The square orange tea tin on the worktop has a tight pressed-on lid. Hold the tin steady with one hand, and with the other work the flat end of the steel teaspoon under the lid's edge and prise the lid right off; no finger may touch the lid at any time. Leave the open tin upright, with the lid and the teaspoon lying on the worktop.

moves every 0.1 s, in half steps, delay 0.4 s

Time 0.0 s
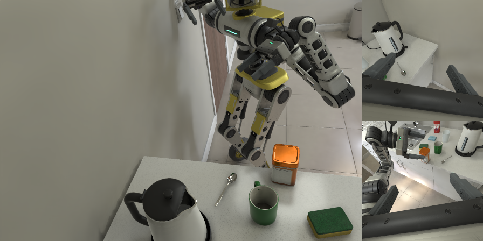C540 R510590494531555423408497461110e490560609 L530616432414541469479528594110e610656440

hold
R497504495500502500500 L506506491501502502500
R493510485499504498500 L515516479502506503500
R488518470497510499500 L528530458504512507500
R480528453494514499500 L540540439507516507500
R476534444493518497500 L547548432508518509500
R474538441493520497500 L546550431508520509500
R474538441493520497500 L546548431508520509500
R473536439494518499500 L549548431510518508500
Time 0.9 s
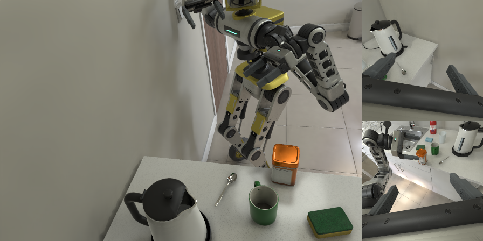C540 R507595486525552419405497469110e490559604 L537623422410538479488523596110e609668446

R473536442492520498500 L547550432509518506500
R474538443492520498500 L545554433508520505500e518482495
R476540451492522498500 L543560437510520501500e532468491
R477540460489524498500 L541568441510518496500e536456486
R480538472485526495500 L538572445508518495500e533448481
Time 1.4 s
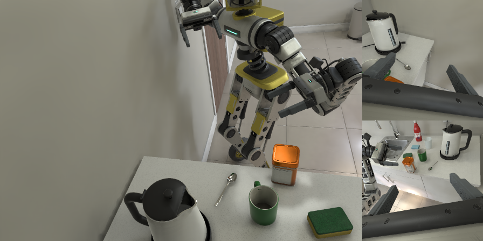C540 R500604471512547413401498485110e492558589 L549635405405532498503515599110e607674451

R482540483482528495500 L537576446507518493500e521440470
R487532491485522498500 L533574448506516491500e510432460
R492520495490514499500 L529566453506514491500e492434458
R494512499494510499500 L526558460505514492500
L520542471504510495500
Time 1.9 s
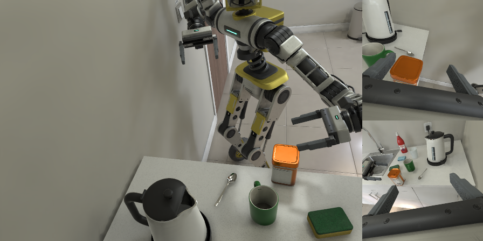C540 R495615462493536407400502508110e497558575 L560654389407533519522506597110e615662446

R500502500 L515528479502504496500
L509524485501504497500
L509518487501504497500
L506510491
hold
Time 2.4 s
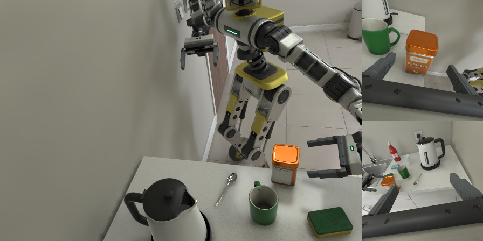C540 R493618461486532406401503516110e499559571 L567668379412536531534500594110e608647435

L502500499499500498500
hold
R499502498 L497502499
R495510492496500500500 L488506503
R487522482491500501500 L475510509
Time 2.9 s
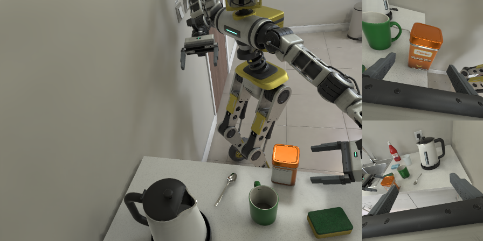C540 R493618461486532406401503516110e499559571 L568670378413537532535500594110e602643431

R475538468486500504500 L459518514
R467550459482500505500 L449520516500498500500
R466558453480500506500e426578440 L444522516
R468556457480500506500e420590449 L447522517
R475544468483500506500e434582466 L456518513
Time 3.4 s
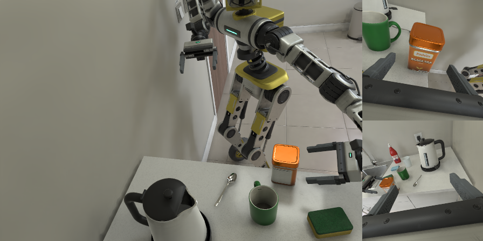C540 R490623457485526404401502516110e493563565 L563672380413538532535500594110e606647434

R483528480489500505500e453562482 L470512509
R494514490494500502500e474534493 L486506504
R498504497e492512498
Re500502500 L500500500
hold
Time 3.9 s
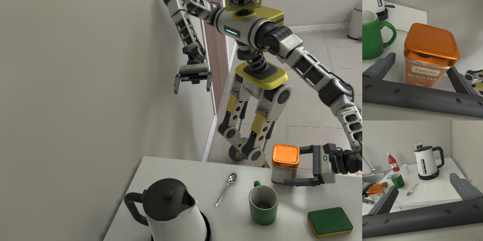C540 R483636447485509402401500515110e475584554 L550677383413538532534500594110e607655437

L500500500500500500460
L500500500500500500460
R500500500 L500500500500500500460
L500500500500500500460
L501500502500500500490
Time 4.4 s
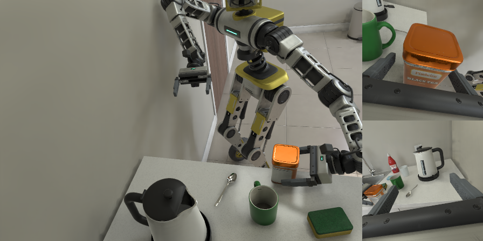C540 R483636447485509402401500515110e474586554 L549677384413538532534500594108e607656438

L500500500500500500490
L500500500500500500490
hold
hold
L502486499
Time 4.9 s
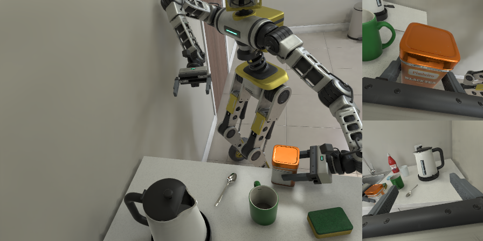C540 R483636447485509402401500515110e474585554 L549677384413538532534500594073e607656438

L501470502
L490450511500498500500
L476440522
L459440536500496500500
L443442548501496502500
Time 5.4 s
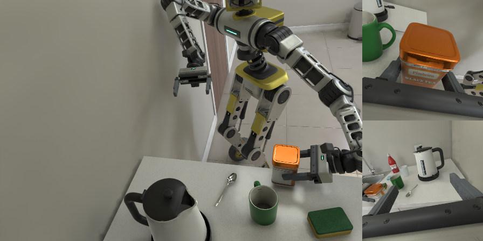C540 R483636447485509402401500515110e474585554 L550674384413538532534500594073e608655438

L434442556501496502500
L431442556501494502500
L431444556499494503500
L431444556499494503500
L431444556501494502500
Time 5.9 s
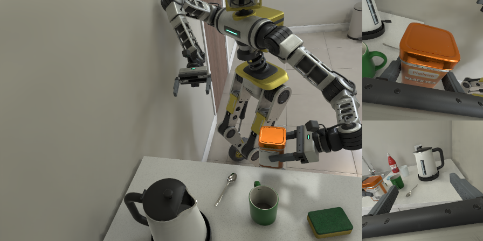C540 R483636447485509402401500515110e474585554 L535657396412538528530500595073e613658442

L429444557500496500500e501474487
L429444557500496500500
L431444556500494500500
L431444556501494502500
L431442556501494502500
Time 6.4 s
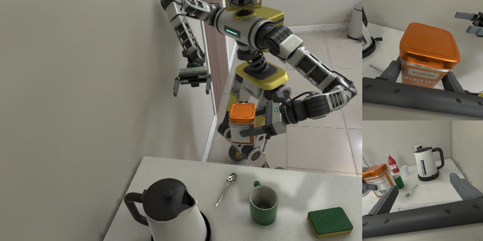C540 R483636447485509402401500515110e474585554 L518643410410538523525500597073e614655441

L431442556498494501500
L433444554498494501500
L433446554501494502500
L435452551500494500500
L449470547
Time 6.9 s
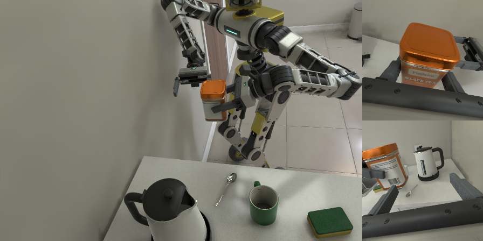C540 R483636447485509402401500515110e474585554 L497627427409538518520500598073e610640434

L465492541
L479518534499498503500
L490536532
L495542534
L497542533
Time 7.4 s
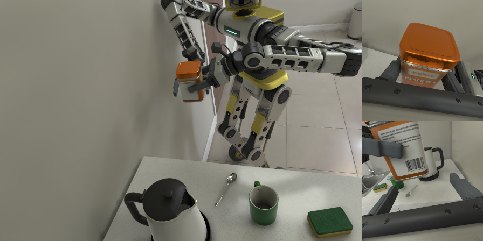C540 R483636447485509402401500515110e474585554 L483620440409538515517500599073e604615430

L499534524
L499524517
L499512510
hold
L500500500
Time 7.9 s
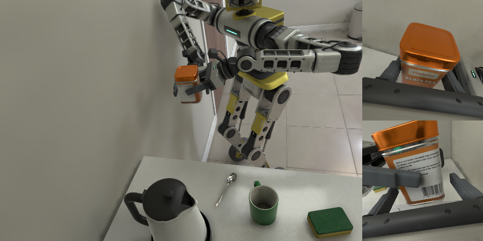C540 R483636447485509402401500515110e474585554 L482630448408537515516500599073e603616430

hold
R500500500500500500460
R500500500500500500460
R500500500500500500460
R504500500500500500490
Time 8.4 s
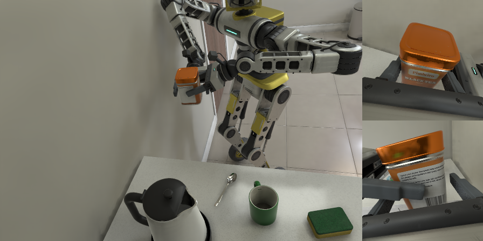C540 R483636447485509402401500515110e474585554 L482631449408537515516500599073e603615430

R504500500500500500490 L500500500500500500500
R504500500500500500490
hold
hold
hold
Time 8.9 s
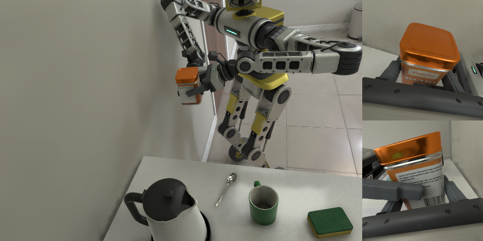C540 R482636447484509402401500516073e474585554 L482631449408537515516500599073e603616430

hold
L497500499500500500525
hold
hold
hold
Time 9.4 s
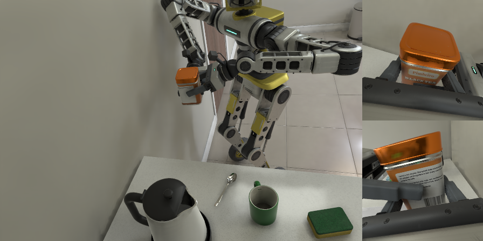C540 R482636447484509402401501516073e474585553 L482631449409538515516500599073e603616430

L511496498
L526488496
L547480492
L564476485502498499500e529612515
L567484472501492494500e525596520
